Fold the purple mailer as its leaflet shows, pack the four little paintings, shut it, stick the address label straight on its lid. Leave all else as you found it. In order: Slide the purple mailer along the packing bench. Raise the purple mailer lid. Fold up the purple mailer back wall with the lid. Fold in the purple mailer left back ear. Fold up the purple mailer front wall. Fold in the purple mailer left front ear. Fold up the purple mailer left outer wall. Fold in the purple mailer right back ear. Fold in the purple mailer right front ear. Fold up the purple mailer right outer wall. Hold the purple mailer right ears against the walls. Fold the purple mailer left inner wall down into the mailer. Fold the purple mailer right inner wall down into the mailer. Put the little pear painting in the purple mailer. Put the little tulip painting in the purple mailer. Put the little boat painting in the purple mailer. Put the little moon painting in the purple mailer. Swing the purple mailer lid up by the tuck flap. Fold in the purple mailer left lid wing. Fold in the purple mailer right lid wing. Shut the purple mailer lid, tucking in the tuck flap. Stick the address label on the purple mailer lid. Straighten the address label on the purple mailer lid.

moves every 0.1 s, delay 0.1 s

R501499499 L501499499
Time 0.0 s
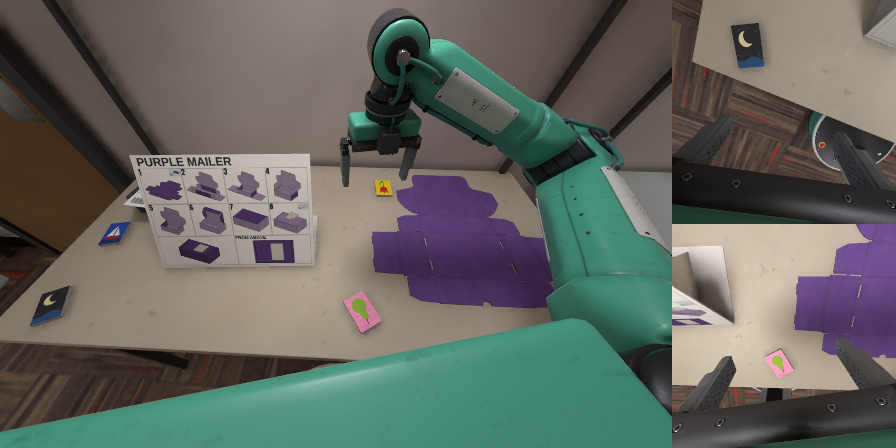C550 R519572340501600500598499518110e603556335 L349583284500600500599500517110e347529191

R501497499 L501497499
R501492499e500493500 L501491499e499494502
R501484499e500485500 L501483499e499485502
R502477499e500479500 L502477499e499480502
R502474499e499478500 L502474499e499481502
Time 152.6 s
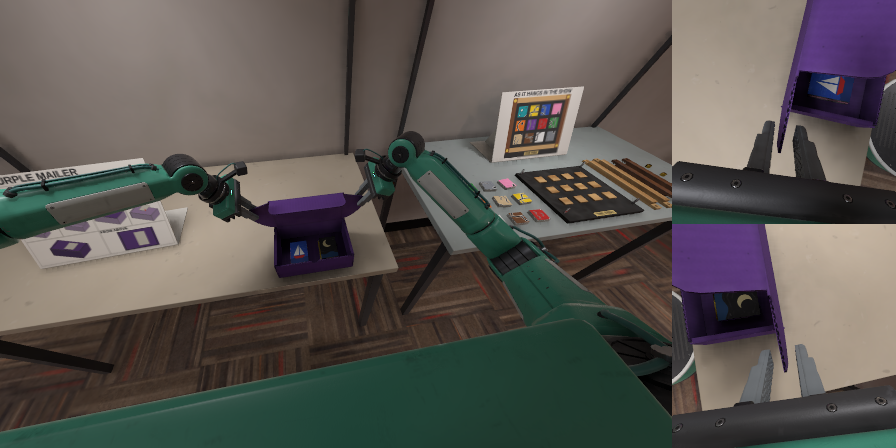C550 R516621376455588512484479596014e605610314 L439621362537588529524521405010e356554279

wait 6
R500498499
hold
hold
hold
R501499495501507502500 L501500495501493498500e498499498
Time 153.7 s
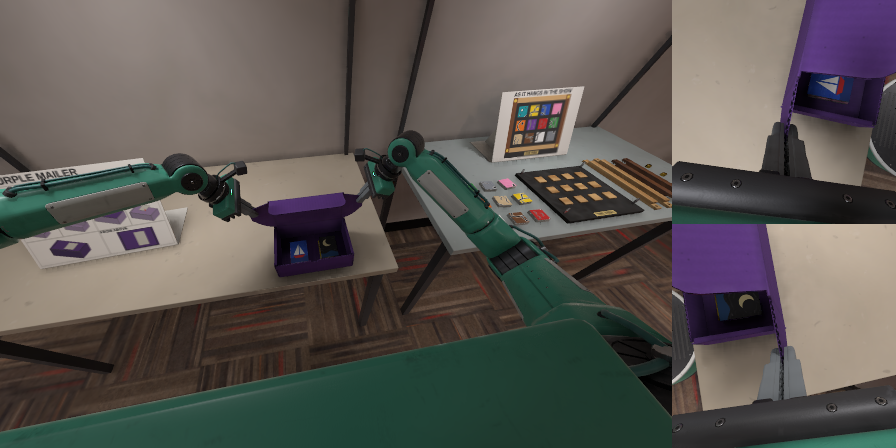C550 R516620376455589512484479597002e605610314 L439621362538588529524521405002e356554279

R501500492501515504500 L502501492502486497500e496498495
R501501490501517505500 L503500491502483496500e496500495
R500501491500517505500 L504501491501483496500e497502497
R499501492500518505500 L504502492501483496500
R499501492501518504500 L504502493502483496500
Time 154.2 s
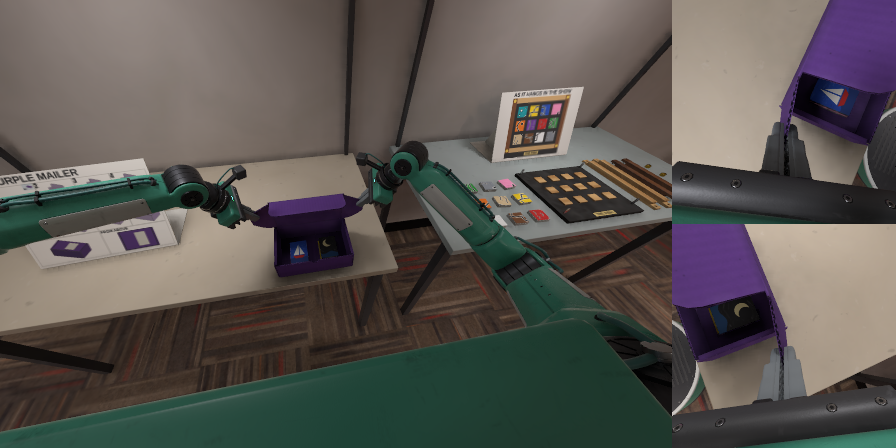C550 R516621373454586523508478597002e608615309 L440621359534585540546522414002e354554276

R498501491501517504500 L504502492502484496500
R498501491500517505500 L505502492501484496500
R498501491500517505500 L506501493501483496500
R497502492501517505500 L506502493501483496500
R496502492501517505500 L506502494501483496500
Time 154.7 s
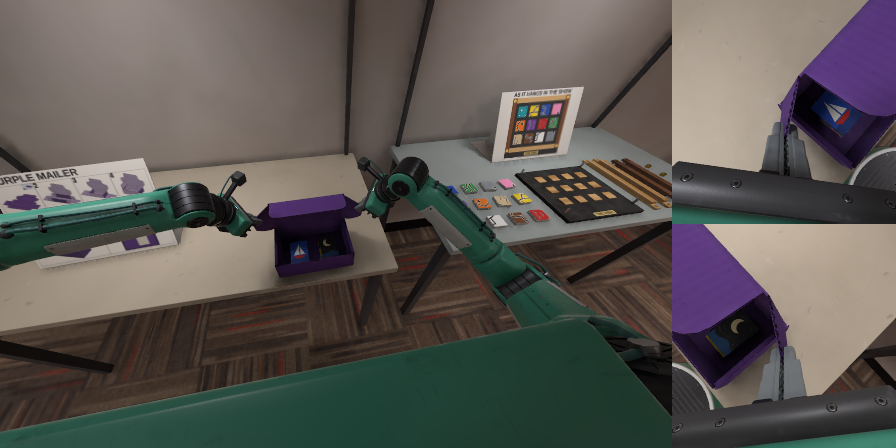C550 R515622369457582538541480589002e608621302 L442622356526581553572521433002e354558275

R496501492501517505500e487516490 L506501494502483496500
R496501493501517505500 L507501494502484496500
R496501493501517505500 L507502495502484496500e508510510
R495501493500517505500 L507502495501484495500
R494501494500517505500 L507502495501484495500
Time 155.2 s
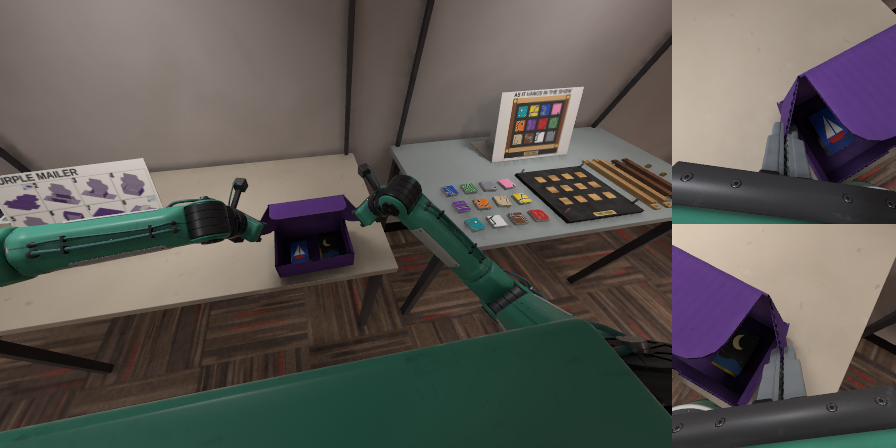C550 R513624365464578552568484571002e602629297 L446624353514577562590516460002e356565278

R494501494501517505500 L508502496502484495500
R494501494501517505500 L508501496502484496500
R494501494501517505500 L508501497501484495500
R494501495500517505500 L508501498501484495500e514511514
R493500496501517506500 L508501498502484495500e516510515
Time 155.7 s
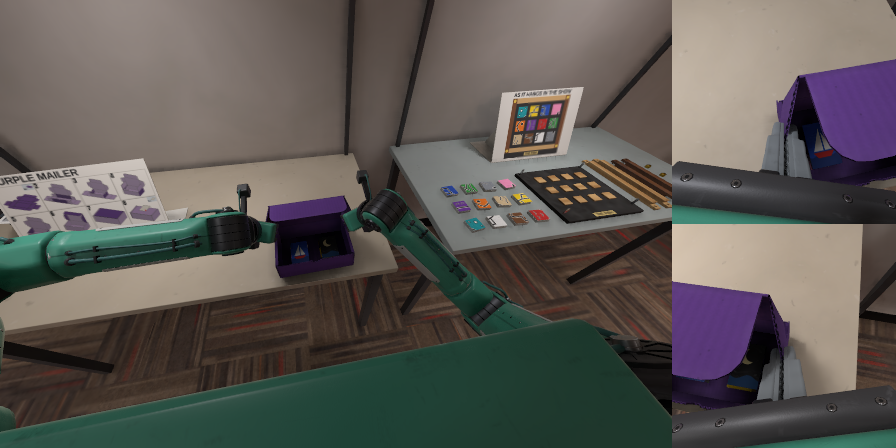C550 R510625362476575562589491546002e591636293 L449625352500574567599509490002e362573284

R493500496501517506500 L508501498502484495500
R493500496501517505500 L508501498502484495500
R494501496502516505500 L507501498503485495500
R497505494507510505500 L505505495507491498500
R501509491513503503500 L503509491512497501500
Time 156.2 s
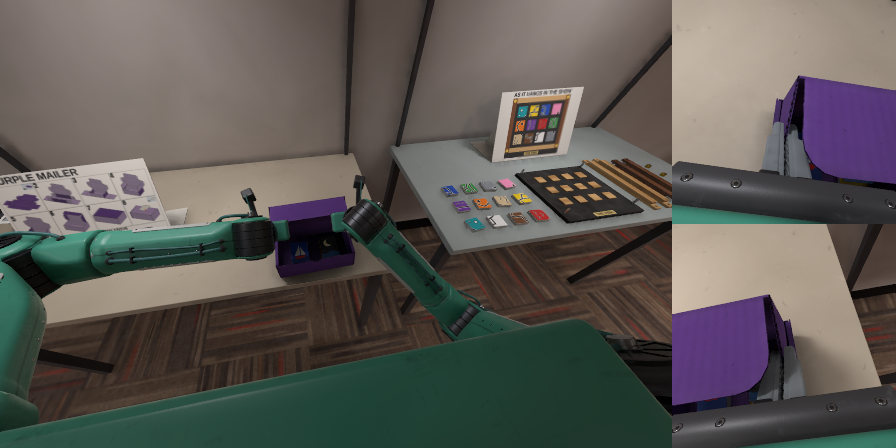C550 R506625361488572568599501516002e579642289 L453625351487572568598499520002e371579292

R503511489516500502500 L503512488515499502500e503517496
R503512490516500502500 L502513489516499502500e504517496
R502513491516501503500 L502514491516500503500
R502513492516501503500 L501514491515500503500
R502514493516501502500 L501514492515500503500
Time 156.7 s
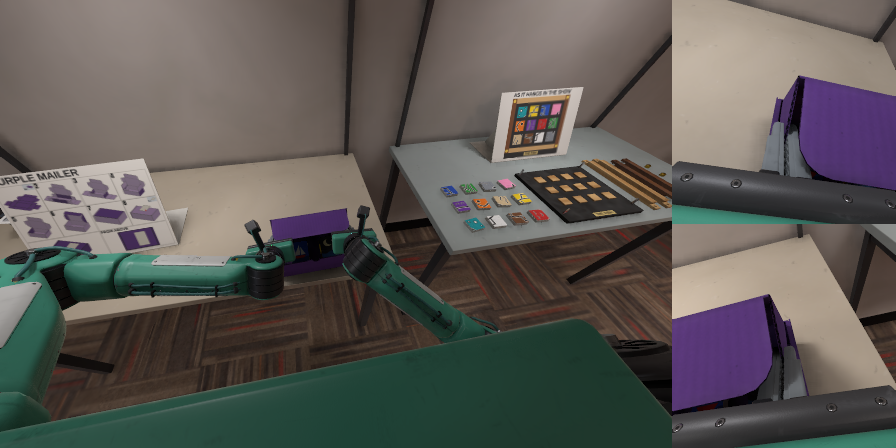C550 R507631356486550585599504514002e589646273 L454631347482550585597497522002e374589290

R502514494516500502500 L501515492515500502500e507518497
R502515494516501502500e512501477 L501516493516500502500e509518498
R501514495514501502500e507501480 L501515494514500502500
R501509497509500501500 L500509496509500501500
hold
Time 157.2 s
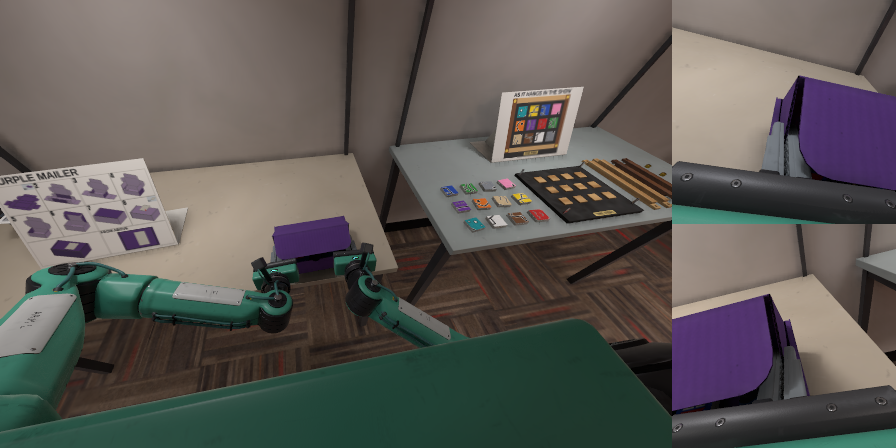C550 R507639353484522596599504515002e597646259 L455639344480522596598496521002e378598289

L500501499
R500499500
R500499500499501500514
hold
hold
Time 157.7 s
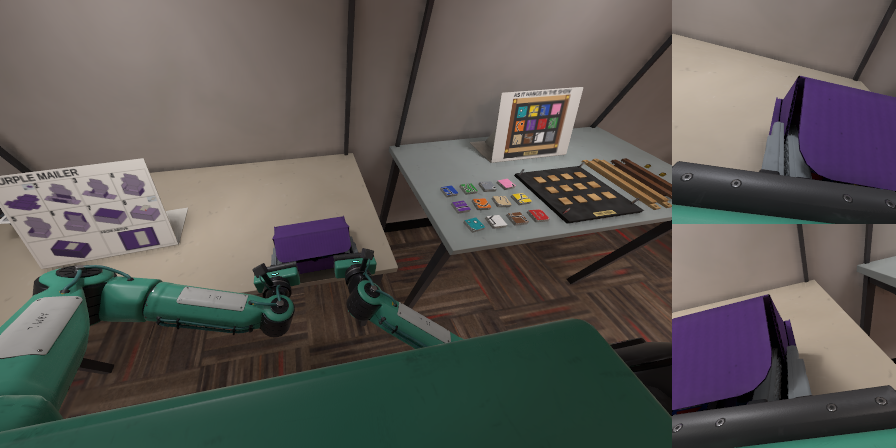C550 R507640353484520597599504516016e598646258 L455640344480519596598496521002e378599289

R500499499500501500500
R501498496
R503495479
R507492464499499500500
R515493473494496499500e527489492
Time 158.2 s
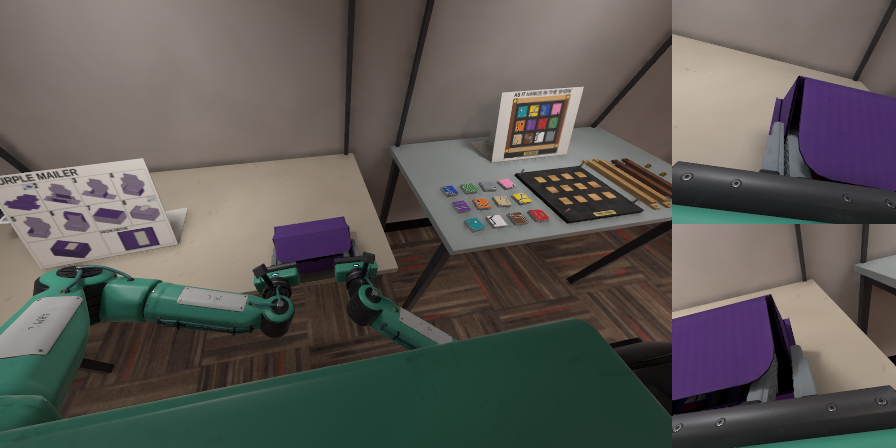C550 R508639347484520597599504515016e598646255 L455640343480519596598496521002e379600288

R523495492488492498500
R527497503485490498500
R527497503484489499500
R527496502484489498500
R526496502484489498540
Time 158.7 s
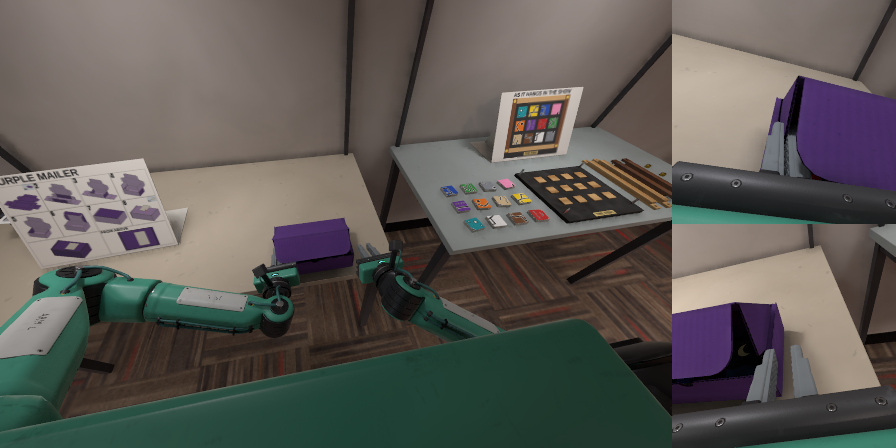C550 R521637344470542586595507530016e618635259 L455640343480519596598496521002e378600288

R520496506485488497540
R514494510486488497540
R508494513486487496540
R505493516487486496540
R503493517487486496526
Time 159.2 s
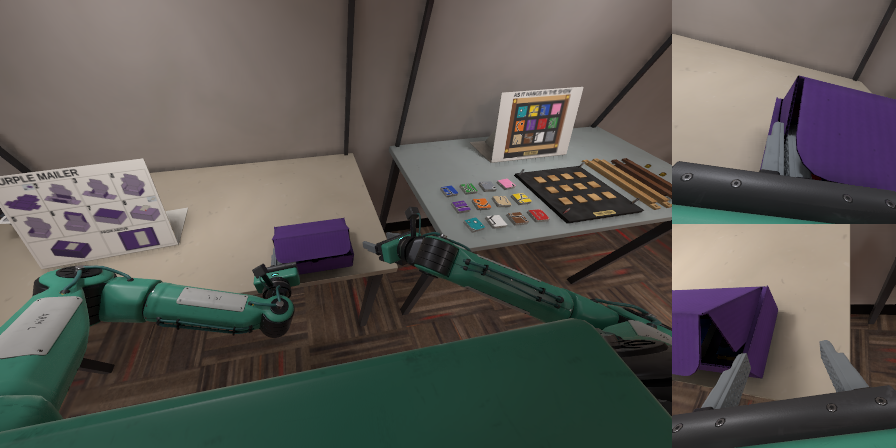C550 R529634349457565563587511548087e637612275 L455640343480519596598496521002e378600288

R503493516487486496500
R503493516487486497500
R503493517487487497500
R502493517487487496500
R500493516487486497500
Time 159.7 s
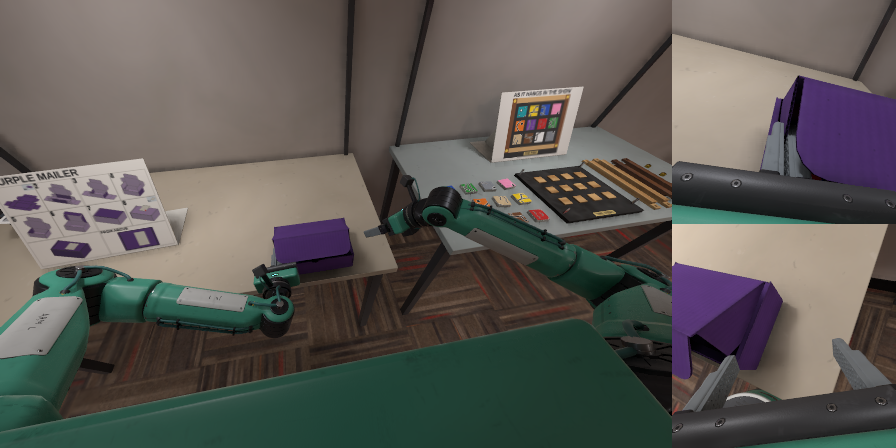C550 R531631359449579534573519565102e638599290 L455640343480519596598496521002e378600288

R491494516489485501500
R480496517491485506500
R475499518492485508500
R474499518492485509500
R473499518492486509500
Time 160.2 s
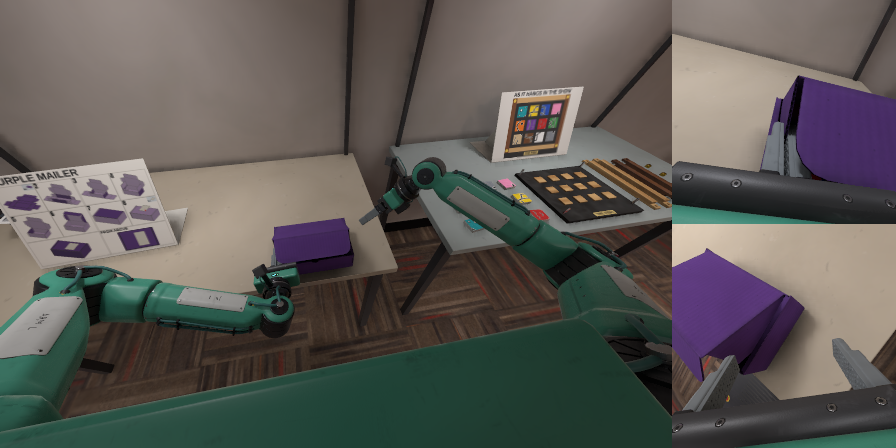C550 R523630369439579503551536578102e626601303 L455640343480519596598496521002e378600288

R474499519493486509500
R474499519493486509500
R474499517492486509500
R474502511492487509500
R475506505491488510500
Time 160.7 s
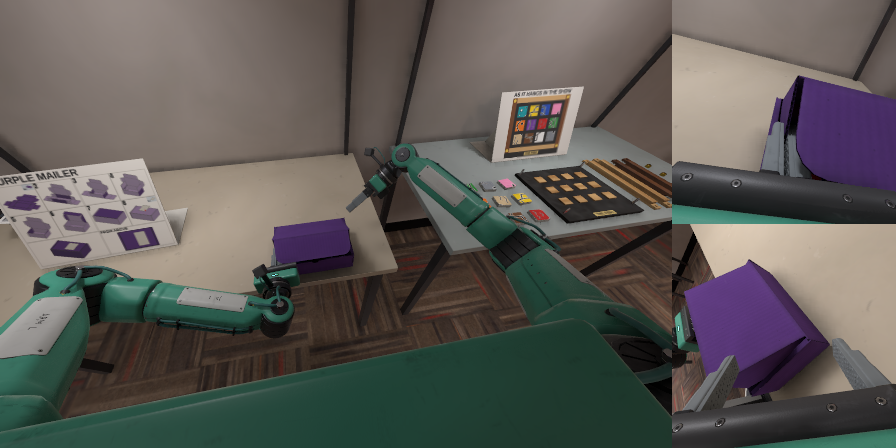C550 R509630379429566474521555581102e605605317 L455640343480519596598496521002e378600288

R476510497490489510500
R476514490490490511500
R477516487489490511500
R477516486489491510500
R477513485493494506500
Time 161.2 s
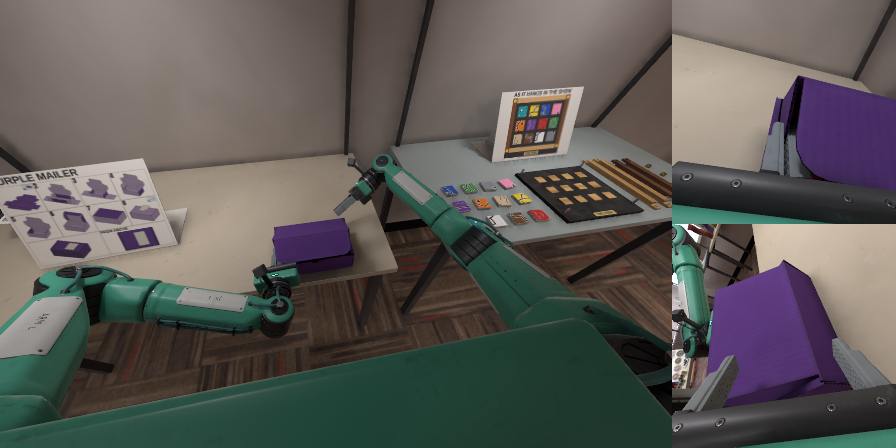C550 R497637376426543448492572569102e585610323 L455640343480519596598496521002e378600288

R480510485e488506499 L500500499499500500515
R488505490 L500500499499500500514
hold
hold
L501498496
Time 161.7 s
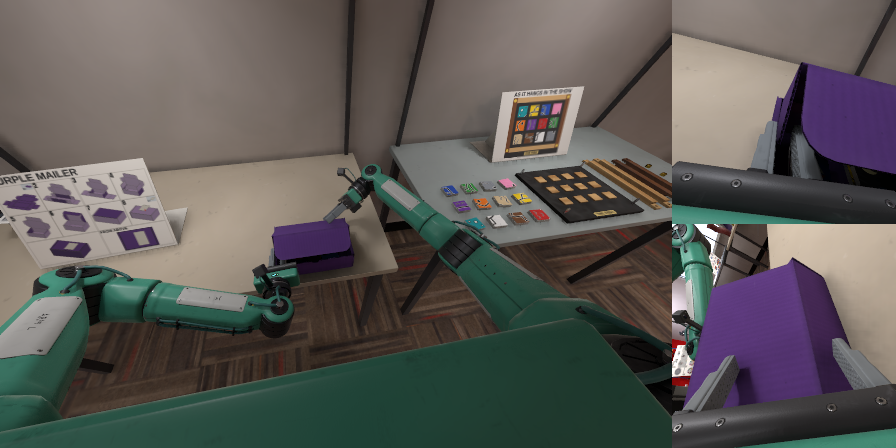C550 R490640371427538443487574566102e579613322 L455640343480520596598496521016e378599288

L504495480
L507492461e500515489
L508490452497502502500e496525476
L508488455494503503500e495530468
L515482470493502502500e504530476
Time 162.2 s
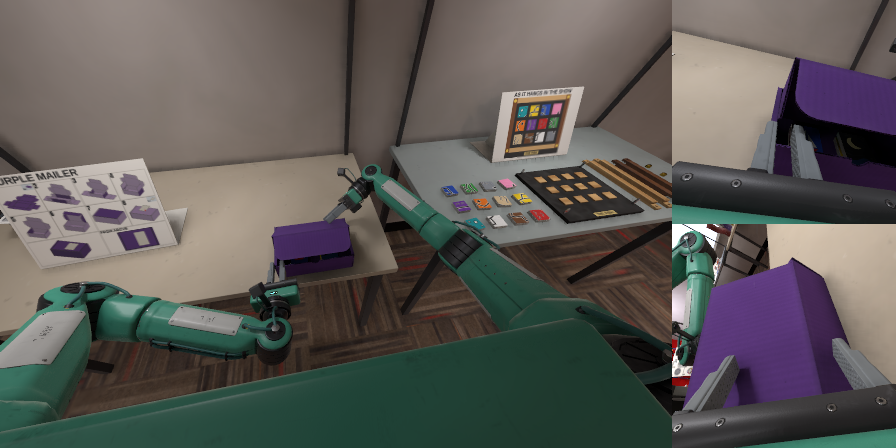C550 R490641371427538444488574566102e579613322 L458637327482523596598498519016e378606283

L524475486494501500500e518529489
L531470498494501499500e530531495
L535469503494500499500e540535496
L537475509499500500500e547536494
L539483514504500501500e549535491
